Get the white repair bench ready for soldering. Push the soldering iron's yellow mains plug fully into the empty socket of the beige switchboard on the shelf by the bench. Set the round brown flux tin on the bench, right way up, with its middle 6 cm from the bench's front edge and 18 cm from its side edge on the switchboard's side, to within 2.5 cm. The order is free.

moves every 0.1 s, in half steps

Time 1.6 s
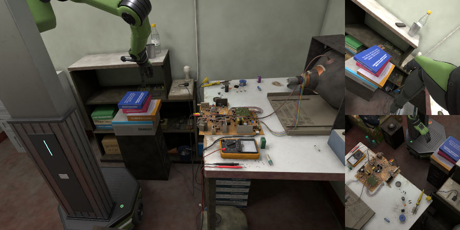C532 R452613526500600500512500599096t515488623i521606624m504606625r487607622e467516449

hold
Rm500498500
Ri498500500m500481499r500489501
Ri496500500m500456485r500458494
Ri495500500m502445462r502437467
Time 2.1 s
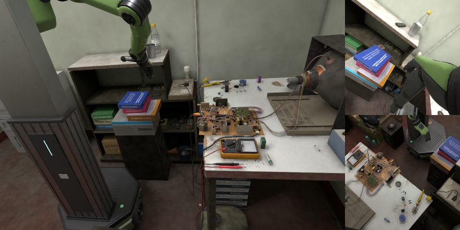C532 R452613526500600500512500599085t515488623i518605624m504571617r487576620e467516449

Rm502460457r503450448
Ri498500500m502483470r502479458
Rr501496480
Rm500499494r500499493
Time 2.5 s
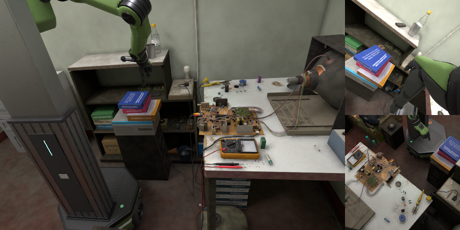C532 R452613526500600500512500599072t515488623i515605624m506544579r490539571e467516449

Rt500501500i500499500m500500495r500500495
R509500503501494502500t500509501i500491501r500501496
R525498511504484505500t500514501i500488501
R539496517505474509500t500515501i500485501
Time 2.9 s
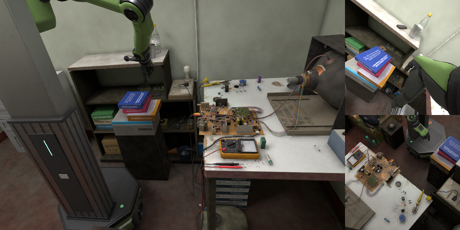C532 R454613527498600501507499600059t515496624i516596625m506544574r490540566e469514451

R548490518504470513500t500513500i500488500
R552482517502468514500t500507501i500492501m500500499
R553472514501466515500t501522498i501479498m500500497r500500497
R556462511499466515500t500508500i500492500m500500499r500500499
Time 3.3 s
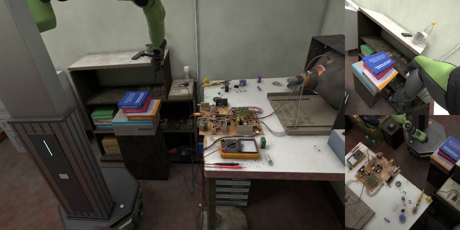C532 R466608530487599502481496598027t516517624i516575625m506544572r490540564e475504463

R560454510497468518500t501517498i501485498m500500498r500500498
R564442509495468516500t499490500i499511500m500500502r500500502
R570432507490468516500i499511500
R571424506490472514500i499512501
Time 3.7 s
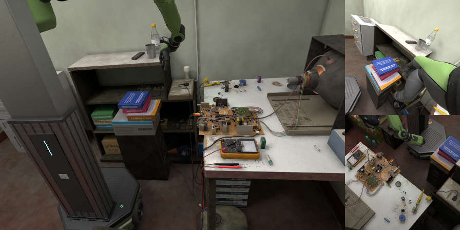C532 R480595531476597493459497591036t515512624i515582625m506544574r490540566e479494477

R571420504489478512500t500495500
R572418502490484508500
R574418501490488503500
R573420499494492500500
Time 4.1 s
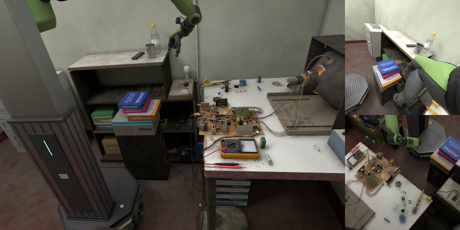C532 R496578532473595484450500586040t515509624i515584626m506544574r490540566e479488488

R573420497495496497500
R575422497498500492500
R574422495501504489500
R576424494504508486500
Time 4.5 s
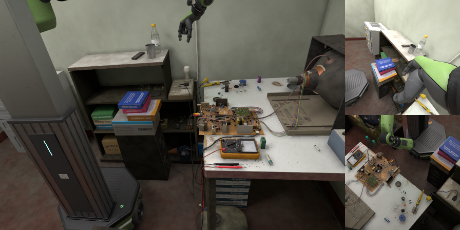C532 R512561531479596484451504587040t515509624i515584626m506544574r490540566e478485492

R575424492505510484500
R575424492508512479500
R576424494509514476500
R572422495511514475500
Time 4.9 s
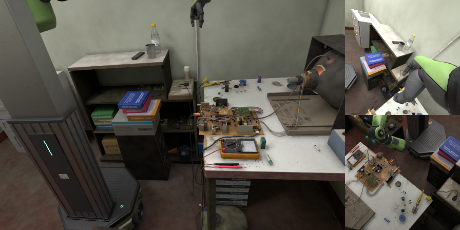C532 R528545529493599491460505591040t515509624i515584626m506544574r490540566e478484493

R570422496512514473500
R568420495514514472500
R563422494514516472500
R554428493513514475500
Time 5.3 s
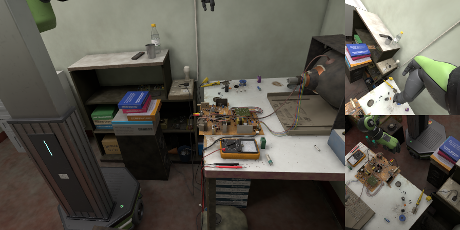C532 R543529528512599501471503596040t515509624i515584626m506544574r490540566e478482493

R544440494512512479500
R532454494510510484500
R522468495506506487500
R514480498504504492500
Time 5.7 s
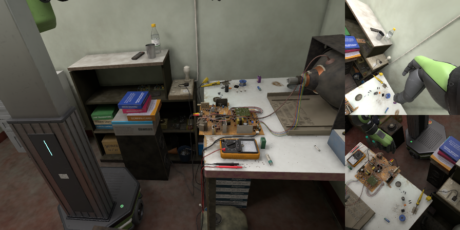C532 R550520527523597506476500597040t515509624i515584626m506544574r490540566e478481493

hold
R500498500
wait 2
R498502501
R498506501e500506500
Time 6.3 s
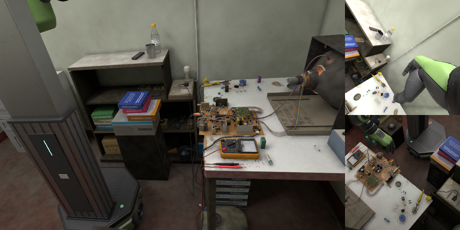C532 R550519527523597506477500597040t515509624i515584626m506544574r490540566e478481493

R499514498e500514500
R499520498e500522500
R500526500e500528500
R498532501e501534502
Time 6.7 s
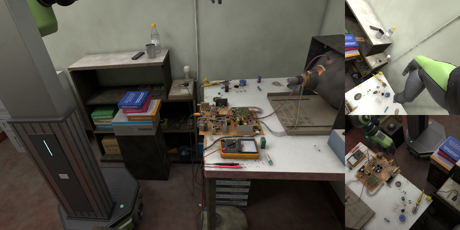C532 R550524527524597506477500597040t515509624i515584626m506544574r490540566e478485493

R498538501e500540500
R498544501e500544500
R500550500e500546500
R500556500e501548497
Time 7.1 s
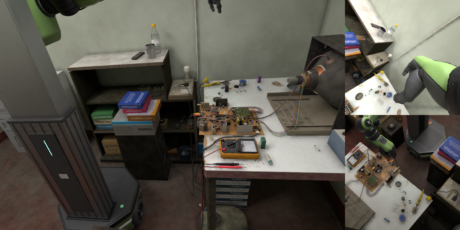C532 R550533527523597506477500597040t515509624i515584626m506544574r490540566e478494493

R500554500e501546497
R498548501e500544500
R498544501e500544500
R497544499e500544500
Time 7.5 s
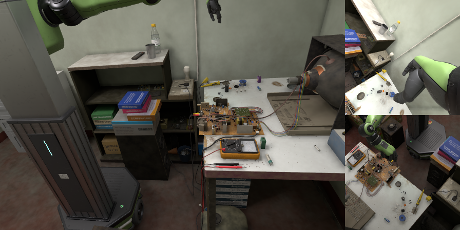C532 R550545527523597506477500597040t515509624i515584626m506544574r490540566e478504493

R497542499e500544500
R498544501e500544500
R498544501e500544500
R498546501e500544500
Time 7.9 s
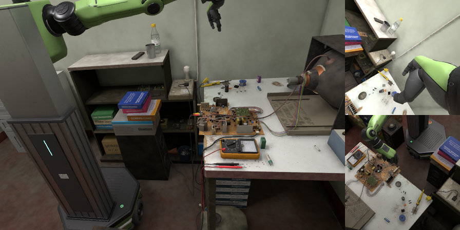C532 R550554527523597506477500597040t515509624i515584626m506544574r490540566e478514493

R498546501e500546500
R500544500e500544500
R499544498e500544500
R497542499e500544500
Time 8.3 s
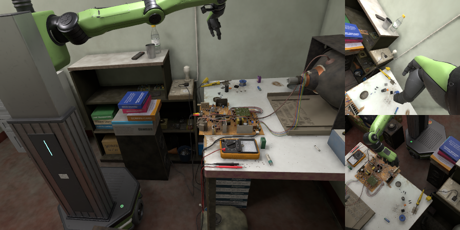C532 R550563527523597506477500597040t515509624i515584626m506544574r490540566e478523493

R498544501e500546500
R498546501e500546500
R498548501e500546500
R498546501e500546500
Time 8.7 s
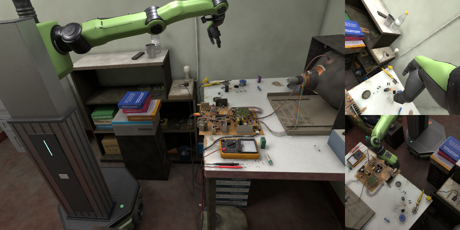C532 R550573527523597506477500597040t515509624i515584626m506544574r490540566e478533493

R500544500e500546500
R498546501e500546500
R497546499e500546500
R497546499e500546500
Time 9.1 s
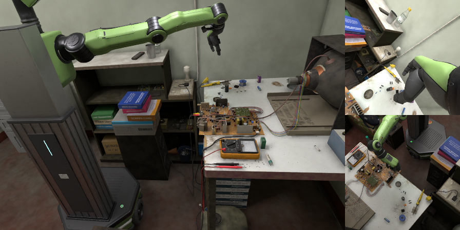C532 R550584527523597506477500597040t515509624i515584626m506544574r490540566e478543493

R500546500e500546500
R500546500e500544500
R498544501e500544500
R497546499e500544500
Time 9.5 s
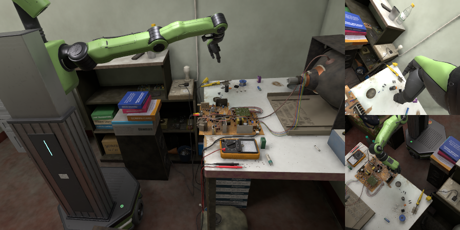C532 R550593527523597506477500597040t515509624i515584626m506544574r490540566e478553493

R498544501e500544500
R498544501e500544500
R498546501e500544500
R499544498e500544500
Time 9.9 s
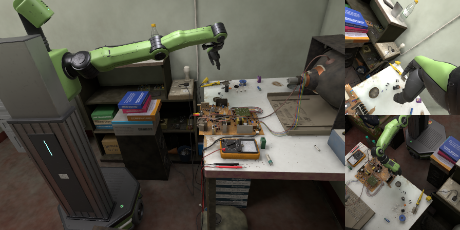C532 R550602527523597506477500597040t515509624i515584626m506544574r490540566e478562493

R499544498e500544500
R498544501e500544500
R498544501e500544500
R498540501e501544502
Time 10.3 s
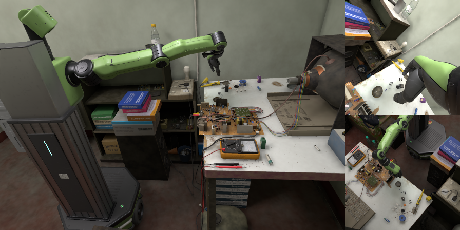C532 R550612527523597506477500597040t515509624i515584626m506544574r490540566e478572493

R498536501e499542503
R498530501e499538503
R500522500e501528502
R500516500e500516500
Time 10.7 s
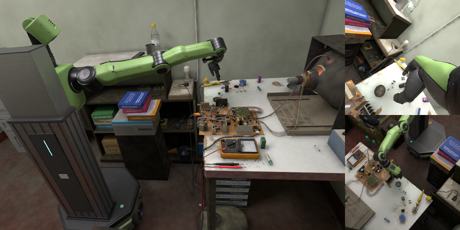C532 R550618527524597506477500597040t515509624i515584626m506544574r490540566e478580493

R498510501e500508500
hold
hold
hold
R500502500
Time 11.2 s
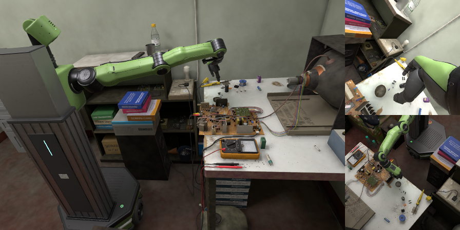C532 R550619527523597506477500597040t515509624i515584626m506544574r490540566e478581493

R500514500e500514500
R499530498e500530500
R499546498e500544500
R500554500e501548497
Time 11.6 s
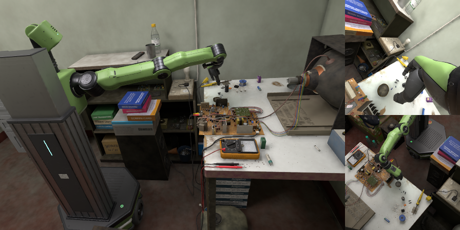C532 R550626527523597506477500597040t515509624i515584626m506544574r490540566e478586493

R498556501e501548497
R500550500e500546500
R500546500e500544500
R498538501e501542502
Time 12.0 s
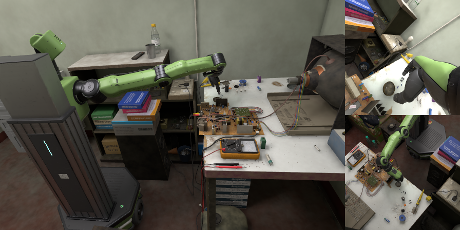C532 R550636527523597506477500597040t515509624i515584626m506544574r490540566e478596493

R498526501e499538504
hold
hold
hold
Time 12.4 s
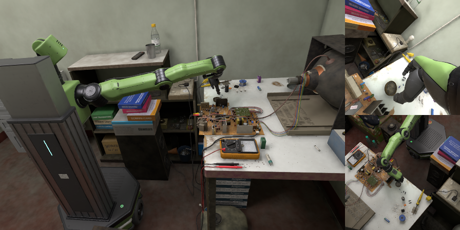C532 R550639527524597506477500597040t515509624i515584626m506544574r490540566e478601493

hold
hold
R503528501501492496500
R505554503501486491500
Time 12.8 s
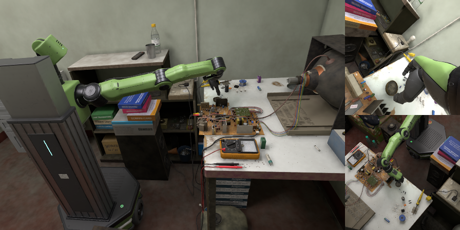C532 R550641528525597506475500597040t515509624i515584626m506544574r490540566e478601493

R509564501502490493500
R508556504503500495500
R505544503501504497500
R505532503500504500500
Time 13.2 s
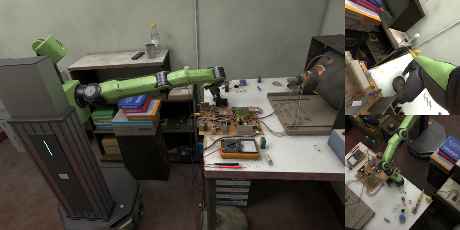C532 R552654528528596508473500596040t515509624i515584626m506544574r490540566e478604489

R503518501500504500500e501502496
hold
hold
hold
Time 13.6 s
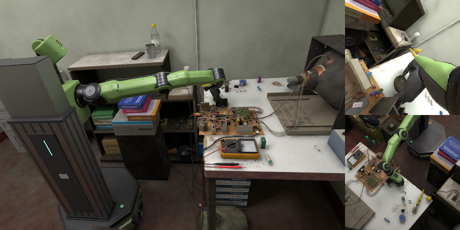C532 R552655528528596508474500597040t515509624i515584626m506544574r490540566e478604489

Rt500506500i500496500
Rt500507500
hold
Rt501504500i501495500
Rt501503500
Rt501503500i501495500
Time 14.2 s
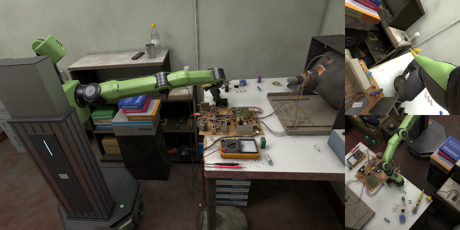C532 R552655528528596508474500597031t514516624i515580626m506544574r490540566e478604489

Rt501504500i501495500
Ri500495500
Rt500504500i500495500
Ri500495500
Rt501499500i501499500
Rt501506499i501492499m500500499r500500499
Rt502512498i502486498m500500497r500500497
Rt501517497i502481497
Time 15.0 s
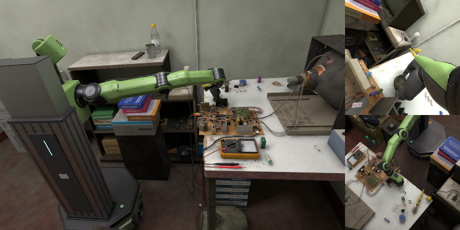C532 R552655528528596508474500597026t515519624i515576625m506544572r490540564e478604489

R501500502m500500497r500500497
R500486513t501517497i502482497m500500497r500500497
R497470530500502500500m500500497
R495466561500508500500m500500497r500500497
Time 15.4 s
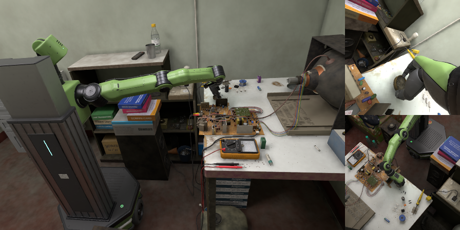C532 R552651533528596508475500597025t515519624i515575626m506544569r490540561e478603491

R494474584500514500500t502518496m500500497
R493492589500518500500t501513498i501488498m500500497r500501497
R495508580500520500500t501511498i501490498m500500497r500501497
R495518563500520500500t501512498i501488498m500500497
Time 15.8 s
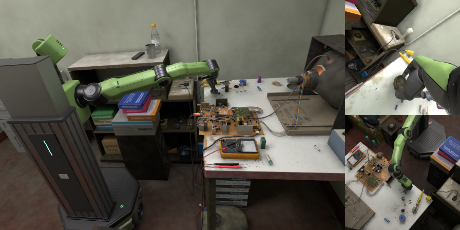C532 R551650548529596504487500599026t515519624i515575626m506544565r490541558e477598498

R498522545500516500500t501514497i502486497m500501498r500501499
R498524526500512500500t501516497i502484497e499500509
R500520513502508499500t502518497i503483497r500502499e500492500
R499508504
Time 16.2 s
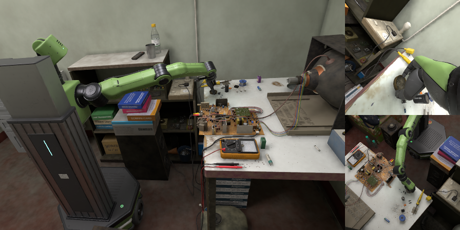C532 R551655555529596501497500600026t515519624i515575625m506545563r490543556e476597501

hold
hold
R500504500t501492500i499505500m499499502
Rt502484499i498508500m500500504
R500504500498500501500t503485499
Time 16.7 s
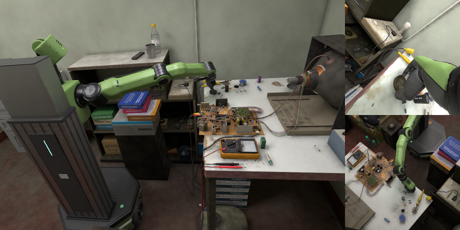C532 R551655555529596502497499600032t515514624i515578626m506544565r490543556e476597500

Rt504487500i498508500m500500504
Rt503491500i499508500m499500504
Rt500495500i500508499m499500504
Rt497498500i501506500m500501504
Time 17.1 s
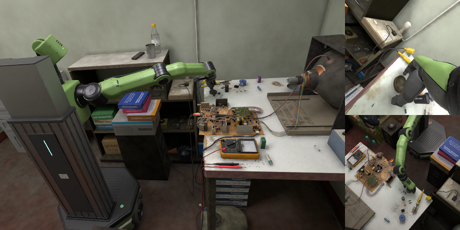C532 R551655555529596501497500600051t517501624i513589625m505544570r490543556e476597501

Rt497505500i501502500m500501504
Rt497506500i500499500m500501504
Rt497506500i500497500m500501504
Ri501496500m500501504
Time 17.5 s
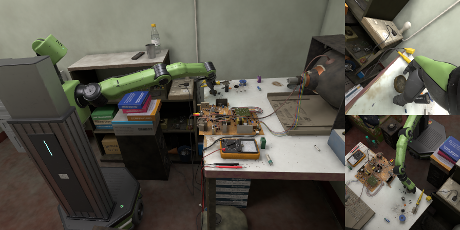C532 R551655555529596501497500600047t513505624i514590625m505545575r490543556e476597501

Rt500502501i501496501m500501504
R500496500t499502500i501495501m500504509
R496470501500492500500t499501500i501496501m500504509
R494442506502486499500i501498501m500505509
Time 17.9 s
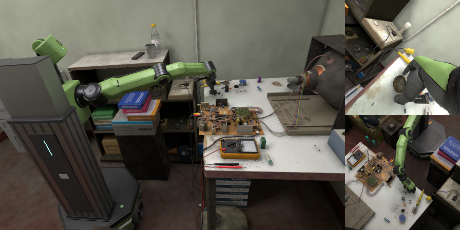C532 R551654555529596501496500600044t512508624i515587626m505547583r490543556e476597501

R488432527513482494500i503503500m500506509
R483444552522484489500i504504499m500507509
R483466571526488483500i504503499m500508509
R481484582527494479500m500509508
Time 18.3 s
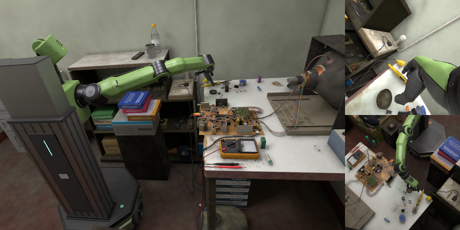C532 R548642563534593514484490598049t512508624i519589626m505555594r490543556e475592499

R475494584527498474500i501501500m500510508
R470496581526502470500m500510507
R465498573521506468500m499511506
R462500563517508467500m499512506
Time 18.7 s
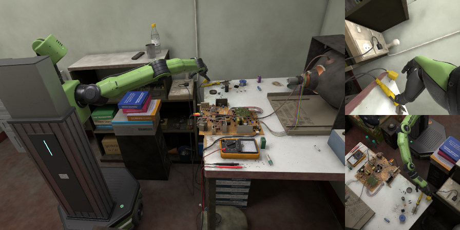C532 R543640583553579531481476595057t512508624i520591626m505569606r490543556e476588495

R462504550512512465500m500513505
R465508535506516467500m500513504
R471510520500516466500m500510504
R473514509495516466500m500507503
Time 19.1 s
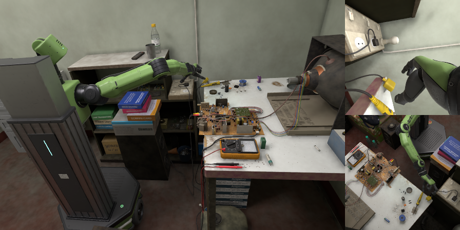C532 R537641591574562527484476596065t512508624i520591626m505585612r490543556e475587495

R481520500491518467500m500505503
R488524496489518468500m500505503
R491524492488514470500m500504503
R493524492489512474500m500504503
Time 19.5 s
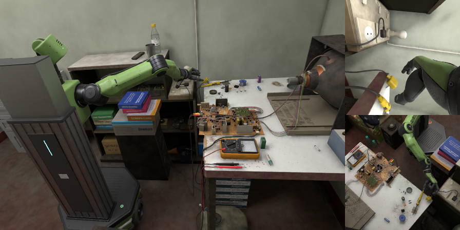C532 R535644590587546515491485599068t511508624i520591626m505591616r490543556e474585501

R496522493491510478500m500505503
R496518495492506484500m500505503
R497510497495504491500m500505502
Rm500505502
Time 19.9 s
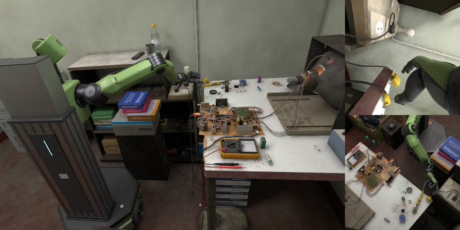C532 R534648588594534506496493600072t511508624i520591626m504598620r490543556e472585506

Rm500505502
R500500500500500500500m500505502
Rt501507500i501505500m500501503
Rt502523500i501514498m500506501
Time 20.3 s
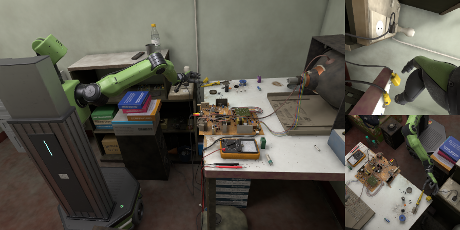C532 R534648588594534506496493600074t512508624i520591626m504604622r490543556e472585507

R499500498t502525501i501517496m500507500
Rt502523499i501517495m500508500
R500500500t503517498i501512496m500506500
Ri501508497m500505500
